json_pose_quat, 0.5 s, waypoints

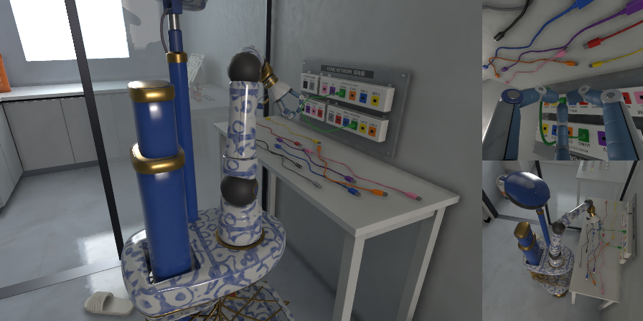R 410 237 151, 53 -38 -76, 79 56 27, 13, tips 0 -15 132, 12 8 133, -13 7 132. Base. Camera -255 -726 443, 37 84 -39, 91 -41 -1
{"arm": {"position": [0.410, 0.237, 0.151], "rotation": [0.343, 0.469, 0.813, -0.035], "gripper": 0.013, "thumb": [0.000, -0.015, 0.132], "index": [0.012, 0.008, 0.133], "middle": [-0.013, 0.007, 0.132]}, "base": [0.000, 0.000, 0.000]}

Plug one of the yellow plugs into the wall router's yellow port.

{"arm": {"position": [0.450, 0.257, 0.120], "rotation": [0.286, 0.227, 0.918, -0.154], "gripper": 0.014, "thumb": [0.000, -0.016, 0.133], "index": [0.012, 0.007, 0.133], "middle": [-0.013, 0.008, 0.133]}}
